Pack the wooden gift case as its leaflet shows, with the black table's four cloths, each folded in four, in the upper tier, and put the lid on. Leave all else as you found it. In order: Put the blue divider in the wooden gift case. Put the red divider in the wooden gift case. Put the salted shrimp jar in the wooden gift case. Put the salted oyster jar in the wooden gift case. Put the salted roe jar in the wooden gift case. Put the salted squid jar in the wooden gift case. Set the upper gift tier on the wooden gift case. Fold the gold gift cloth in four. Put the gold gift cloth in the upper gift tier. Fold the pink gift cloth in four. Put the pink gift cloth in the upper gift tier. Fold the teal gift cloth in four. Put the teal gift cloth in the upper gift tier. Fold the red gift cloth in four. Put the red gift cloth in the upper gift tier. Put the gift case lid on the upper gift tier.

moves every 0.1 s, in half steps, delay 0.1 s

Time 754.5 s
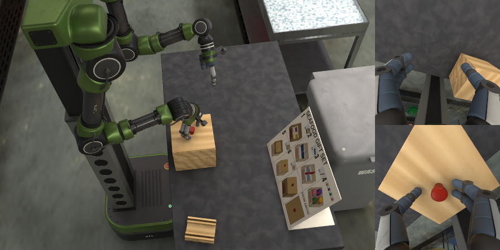C555 R480849485499600499442499419053t500463645i512533646m488533646e391787438 L500830549500600500532500405096t500557645i512444647m488444647e411794561

hold
hold
Rt500490501
Rt500493500
Rt500494500
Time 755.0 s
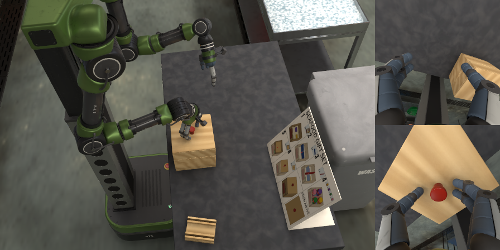C555 R480849485499600499442499419058t500463645i512538647m488538647e391787438 L500830549500600500532500405096t500557645i512444647m488444647e411794561

R500500500t500495500m500501500
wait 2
Rt500499501
R497498501t500500501
Rt500501501
R497496501t500502500
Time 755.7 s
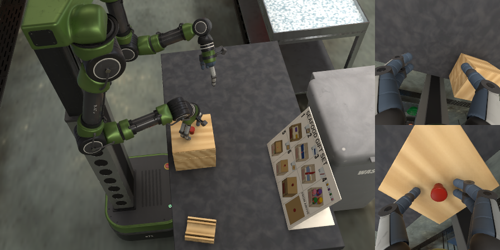C555 R480849485499600499442499419065t500457646i512538647m488539647e391788438 L500830549500600500532500405096t500557645i512444647m488444647e411794561

R498490499
R498482499t500502499
R498472499
R498464499t500501500
R498460499
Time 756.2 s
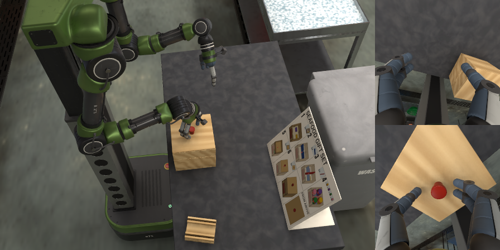C555 R480847485499600498442498419063t500459646i512538647m488539647e391787438 L501830549500600500532500405096t500557645i512444647m488444647e411794561

R498458495
R502458482
R506458466500502500500
R512456445501504498500
R516458429503504499500
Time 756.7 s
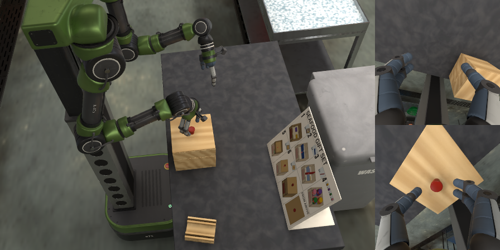C555 R481837482499600499442499419062t500460646i512538647m488539647e390787439 L500830549500600500532500405096t500557645i512444647m488444647e411794561

R519458420503504499500
R523462415502504501500
R524468411500506500500
R525474409500506500500
R526482407498508499500
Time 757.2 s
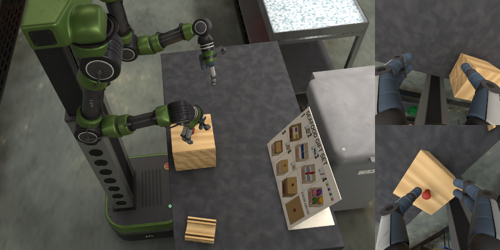C555 R484830467500600501439501421062t500460646i512538647m488539647e389788451 L500830549500600500532500405096t500557645i512444647m488444647e411794561

R526486407
R526490405497508501500
R526490405
R526490405498508499500
R526490405498506499500
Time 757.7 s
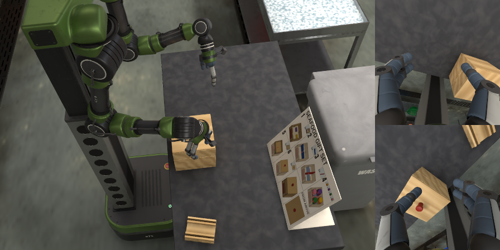C555 R490826445500600501435501424062t500460646i512538647m488539647e399791459 L500830549500600500532500405096t500557645i512444647m488444647e411794561

R525490409500508500500
R522490417
R518492434500506500500
R511494453
R505496474
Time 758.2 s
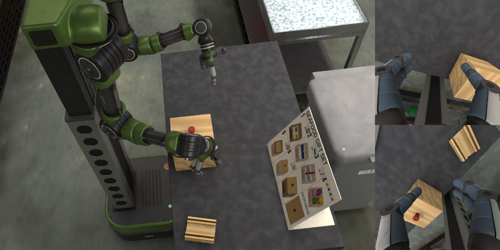C555 R495824427500600501431501427062t500460646i512538647m488539647e413793457 L501830549500600500532500405096t500557645i512444647m488444647e411794561

hold
hold
hold
hold
hold
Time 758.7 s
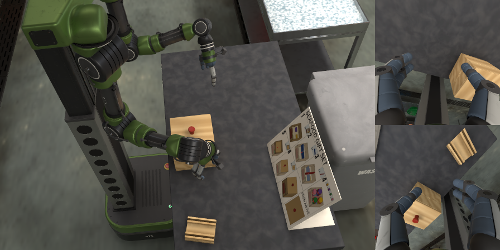C555 R496824423500600501431501428062t500460646i512538647m488539647e415793456 L500830549500600500532500405096t500557645i512444647m488444647e411794561

hold
hold
hold
hold
hold
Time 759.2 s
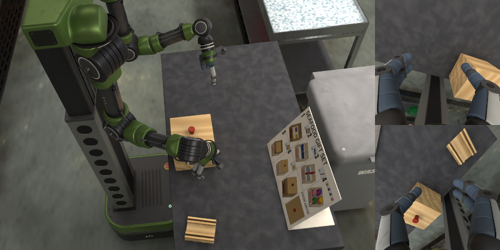C555 R496824423500600501431501428062t500460646i512538647m488539647e415793456 L500830549500600500532500405096t500557645i512444647m488444647e411794561

hold
hold
hold
hold
hold
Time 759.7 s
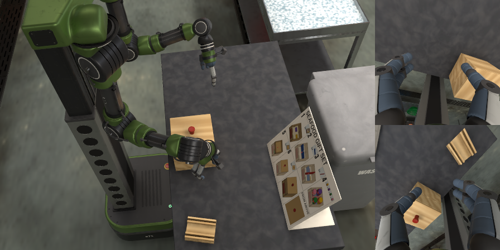C555 R496824423500600501431501428062t500460646i512538647m488539647e415793456 L500830549500600500532500405096t500557645i512444647m488444647e411794561

done
